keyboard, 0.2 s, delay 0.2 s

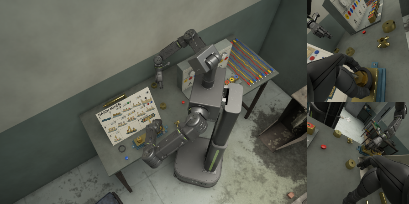R -59 1551 1120, 0 100 0, 1 0 -100, 81, tips 12 -7 104, 20 86 105, 5 86 105, -9 34 55, -18 33 50. L -86 1623 772, 0 100 1, -25 1 -97, 49, tips 13 -6 104, 20 -67 105, 5 -68 105, -9 -36 47, -18 -35 43. Base. Camera 1692, -7 85 52, 100 8 0

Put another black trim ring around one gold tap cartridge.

R> x1 L> f5 x15
